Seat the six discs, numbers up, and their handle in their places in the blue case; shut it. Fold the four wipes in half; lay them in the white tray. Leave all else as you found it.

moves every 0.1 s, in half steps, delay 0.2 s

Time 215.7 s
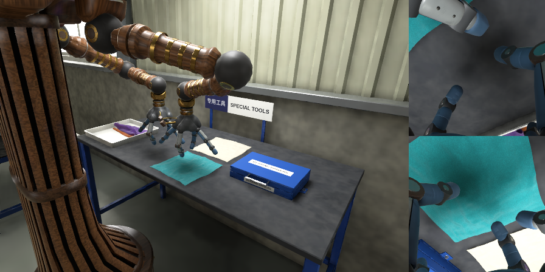C521 R483624523500600500542500591074t500453679i646500657m500547679r355500658e521521435 L445623557499600500447500415074t500547679i646500657m500454679r354500657e382544641

R559502436 L561502432e567504441
R556504439 L557502437e559504442
R533512463 L533512461e533508463
R509522487 L508524488
R496528502 L497528503
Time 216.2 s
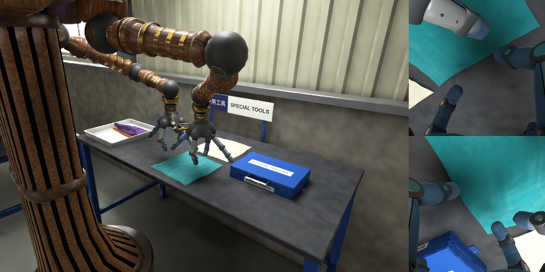C521 R498625507500600500542500591074t500453679i646500657m500547679r355500658e514509415 L461624541499600501447500415074t500547679i646500657m500454679r354500657e401546625

R495528504 L495528504
R496528502 L496530502
R499526498 L497528499
R497516499 L499516498
hold
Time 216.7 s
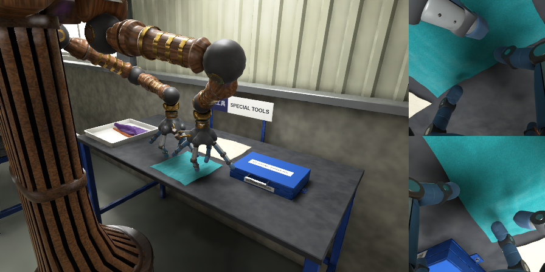C521 R499633506500600500542500591074t500453679i646500657m500547679r355500658e513513415 L462633539499600500447500415074t500547679i646500657m500454679r354500657e401550622

L496498502
hold
hold
R497498499
R496498500
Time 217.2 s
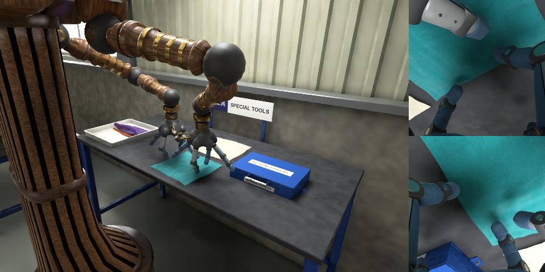C521 R499634506500600500542500591074t500453679i646500657m500547679r355500658e513515415 L462634539500600500447500415074t500547679i646500657m500454679r354500657e401551622

L496500502
R496498502 L495500502
hold
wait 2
R497508499 L499508498e505498496
R498520501 L499520498e504502494
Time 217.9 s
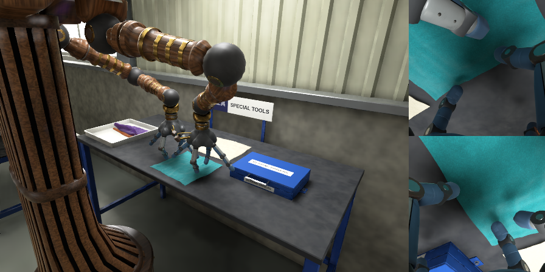C521 R499634506500600500542500591074t500453679i646500657m500547679r355500658e513515415 L462634540500600500447500415074t500547679i646500657m500454679r354500657e400551622

R498526501 L497526499
R496522502 L498524501
R496514502 L500514500
R497508499 L497508499
R497506499 L497506499
